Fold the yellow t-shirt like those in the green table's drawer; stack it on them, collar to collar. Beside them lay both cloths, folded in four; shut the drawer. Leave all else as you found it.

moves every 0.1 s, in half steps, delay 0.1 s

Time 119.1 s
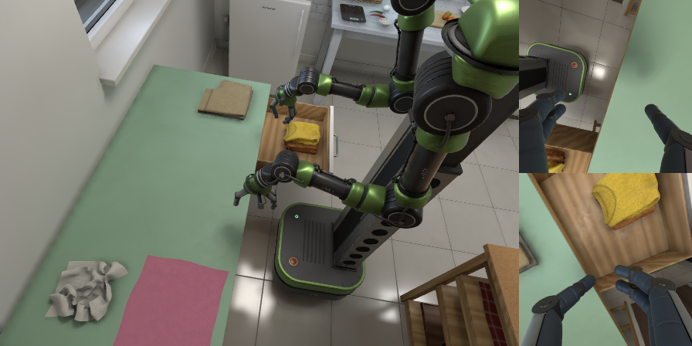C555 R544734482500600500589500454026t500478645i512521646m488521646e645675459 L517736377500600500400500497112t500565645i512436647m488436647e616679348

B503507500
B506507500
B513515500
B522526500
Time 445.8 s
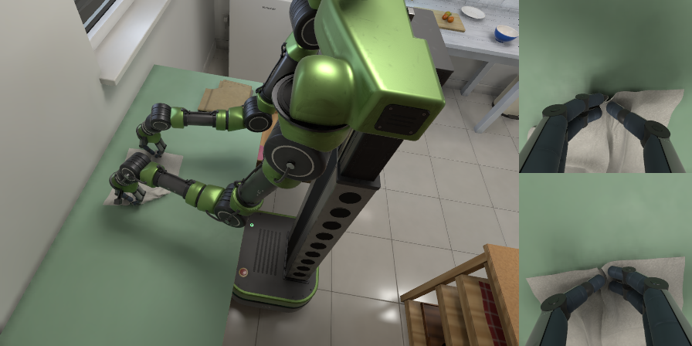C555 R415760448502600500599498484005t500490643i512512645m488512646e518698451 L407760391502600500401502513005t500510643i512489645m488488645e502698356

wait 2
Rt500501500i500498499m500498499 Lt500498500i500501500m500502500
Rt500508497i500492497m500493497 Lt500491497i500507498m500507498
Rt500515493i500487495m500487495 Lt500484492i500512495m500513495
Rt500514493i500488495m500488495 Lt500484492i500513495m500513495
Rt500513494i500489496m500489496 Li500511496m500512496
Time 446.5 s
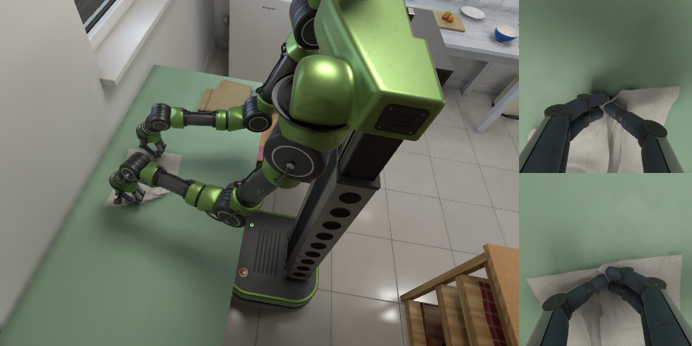C555 R415760448502600500599498484000t500493642i512508644m488508644e518698451 L406760391502600500401502513000t500505642i512492644m488492644e502698356

hold
hold
Rm500489495 Li500510496m500511495
Rt500514493i500489495m500488495 Lt500486493
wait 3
R503494500 L503492500
R506482499 L504480498
R506466499498500499500 L506464499
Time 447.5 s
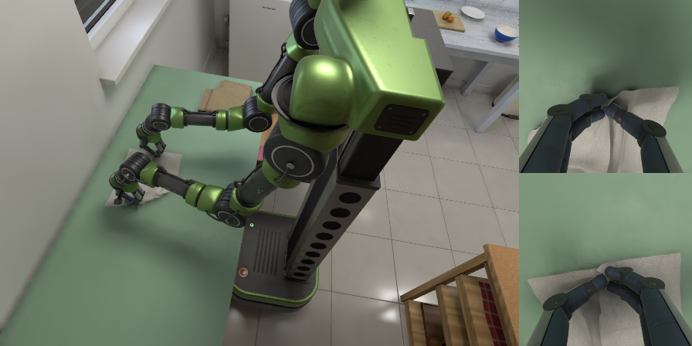C555 R416760448502600500599498484000t500493642i512508644m488508645e518698451 L407760391503600500401503513000t500505642i512494644m488493644e503698356

R508450499 L507450500499500502500
R508442499 L510442500
R513440500500502497500i500489496 L513440500
R514440498 L517440498
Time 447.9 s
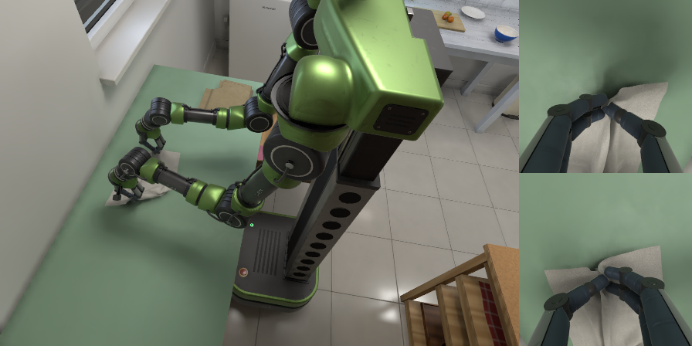C555 R417752448502600499599497484000t500494642i512507644m488506644e519699451 L408751391502600500401502513000t500505642i512494644m488493644e504698355

R518440496 L520440497
R521440496500500497500i500489495 L524440495
R524440495500500497500t500513494 L524440495501498498500
R525440497499502494500 L526442495
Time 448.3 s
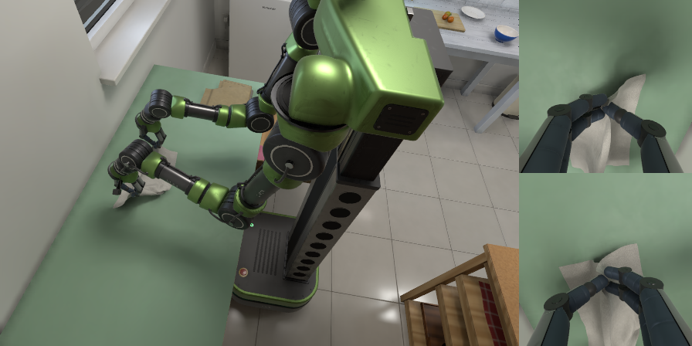C555 R420742447504600499598496483000t500494642i512507644m488506644e520699451 L411742391502600500401502512000t500505642i512494644m488493644e506699355

R526442495 L526444495500498497500m500512495
R526444495m500489495 L529446495
R528446496500502497500t500513493i500488495 L531446496
R531452496500502497500 L534450496500498497500i500510496
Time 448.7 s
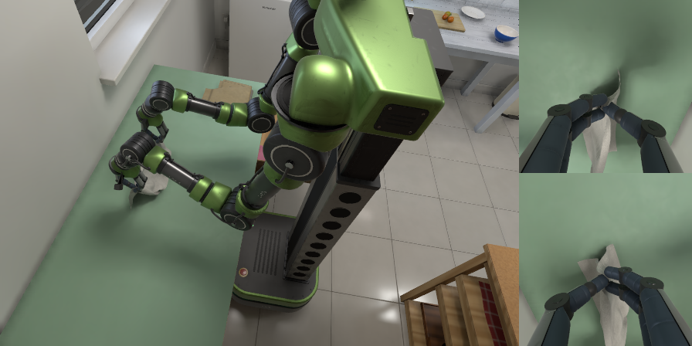C555 R423733447506600499598494482000t500495642i512507645m488506644e521699451 L415733390503600500401503511000t500505642i512494644m488493645e508699354

R536456495499502494500 L536454495
R543460493 L542460494500498497500
R546462493 L548462494
R552464492500500497500 L552466492500498497500
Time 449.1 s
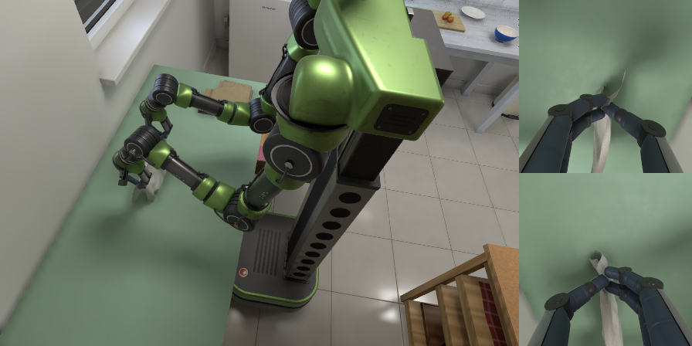C555 R430727446508600498598492481000t500495642i512507645m488506644e523700451 L421727389504600500401504511000t500506643i512494644m488493645e510700354

R553466493 L555466491498498496500
R556470493500502497500 L556468490499498494500
R555472491500502497500 L557472491
R557476491 L557476491
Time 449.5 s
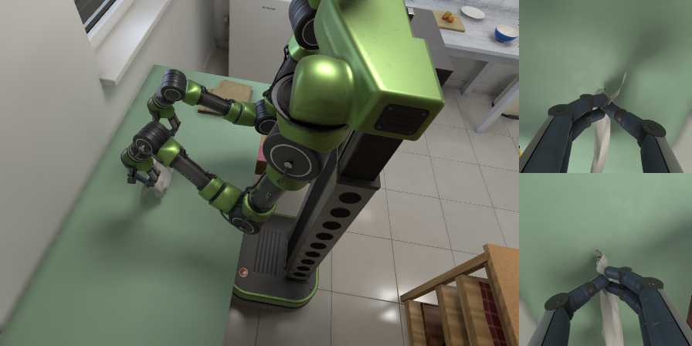C555 R438722444509600498598491481000t500495642i512507645m488506644e528701451 L430722388506600499401506509000t500506643i512494644m488493645e514701352

R557482491500500497500 L557482491500500497500
R559486492 L559488492501500496500
R560490491 L559490492499500494500
R560494491 L562494492
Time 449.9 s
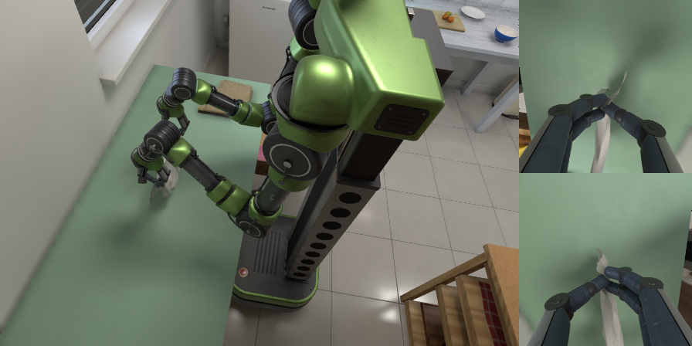C555 R447719443510600498598490481000t500495642i512507645m488506644e535702451 L439719387507600500401507509000t500506643i512494644m488493645e520702350

R560494491 L560494491
R557496491 L557496491500500497500
R553496493 L552496492500500497500
R542498494 L542496494
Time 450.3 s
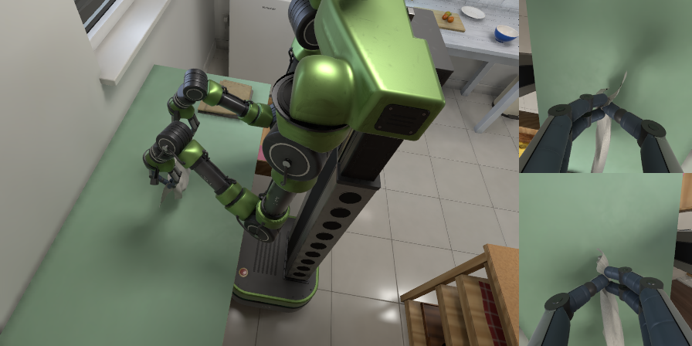C555 R456718442510600498598490481000t500495642i512507645m488506644e542703452 L448718385509600499401509509000t500506643i512494644m488493645e526703347

R532498497 L532498494500500497500
R520498497 L520498497
hold
hold
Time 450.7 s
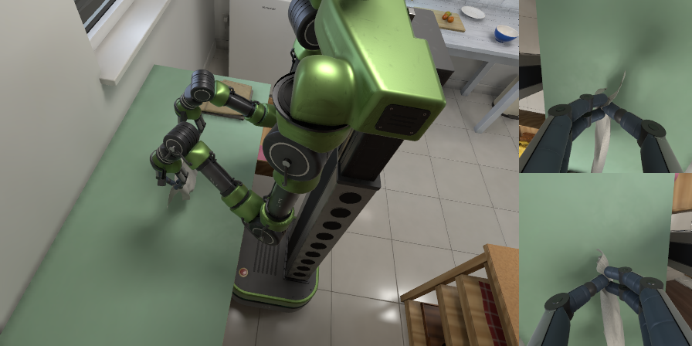C555 R460718441510599498598490481000t500495642i512507645m488506644e546703452 L452718385510599499401510509000t500506643i512494644m488493645e528703345

hold
hold
hold
hold
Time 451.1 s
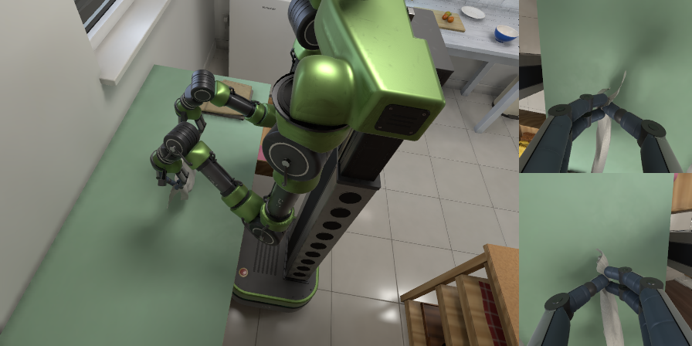C555 R460718441510599498598490481000t500495642i512507645m488506644e546703452 L452718385510599499401510509000t500506643i512494644m488493645e528703345

hold
hold
hold
hold
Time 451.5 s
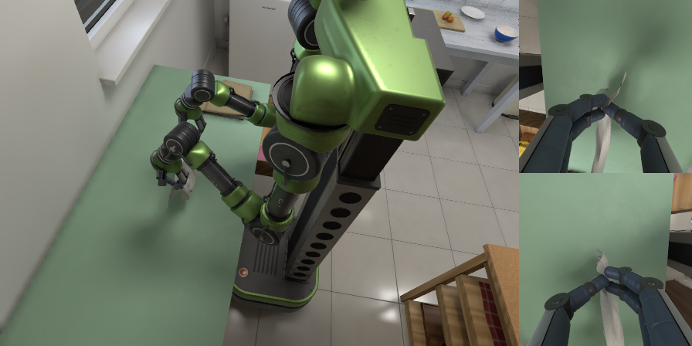C555 R460718441510599498598490481000t500495642i512507645m488506644e546703452 L452718385510599499401510509000t500506643i512494644m488493645e528703345

hold
hold
hold
hold
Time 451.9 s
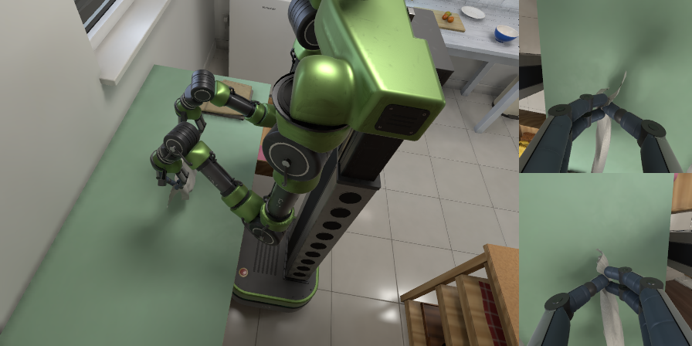C555 R460718441510599498598490481000t500495642i512507645m488506644e546703452 L452718385510599499401510509000t500506643i512494644m488493645e528703345

hold
R492498501 L493498500
R482498501 L482498501
R465498503500502503500 L463498502500498503500
